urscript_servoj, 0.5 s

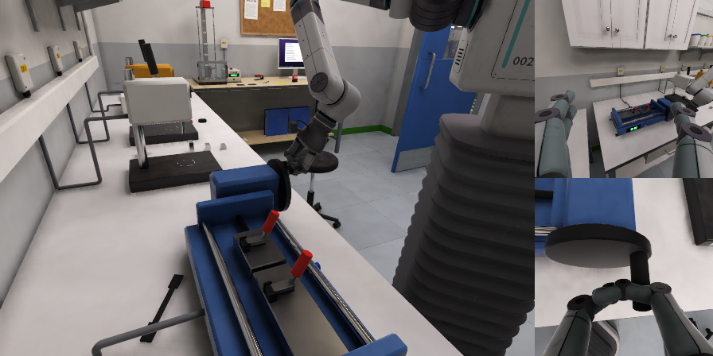R joints 39 111 -86 136 -150 58 11, 194 -528 977, 23 -44 -87, -70 -70 17, 0, tips 0 5 133, 12 -20 105, -12 18 148. L joints 12 38 -5 123 -79 52 -135, 441 98 1350, 38 -92 -7, -93 -37 -4, 126, tips 0 75 145, 12 -74 147, -12 -74 147. Torso joints 427. Camera 887 -318 1316, -83 -33 -44, -38 93 3
servoj([0.6815, 1.9292, -1.5048, 2.3789, -2.6241, 1.0105, 0.1880]) # right
rq_move(255) # right
set_thumb([0.000, 0.005, 0.133]) # right
set_index([0.012, -0.020, 0.105]) # right
set_middle([-0.012, 0.018, 0.148]) # right
servoj([0.2098, 0.6702, -0.0939, 2.1421, -1.3747, 0.9154, -2.3554]) # left
rq_move(0) # left
set_thumb([0.000, 0.075, 0.145]) # left
set_index([0.012, -0.074, 0.147]) # left
set_middle([-0.012, -0.074, 0.147]) # left
set_torso([0.427])

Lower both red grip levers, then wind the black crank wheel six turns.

servoj([0.6510, 1.5876, -1.5579, 2.1839, -2.7366, 1.1254, 0.3150]) # right
set_thumb([0.000, 0.018, 0.123]) # right
set_index([0.012, -0.025, 0.106]) # right
set_middle([-0.012, 0.008, 0.145]) # right
servoj([0.2107, 0.6706, -0.0916, 2.1375, -1.3719, 0.9171, -2.3572]) # left
